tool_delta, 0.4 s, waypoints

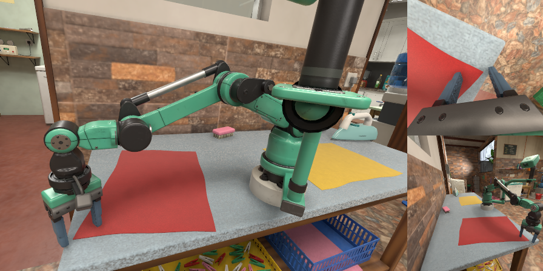R -196 301 288, 1 100 2, -59 3 -81, 47. Camera 317, 3 34 94, 100 -9 0

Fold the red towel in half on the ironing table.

R500498505500500500494
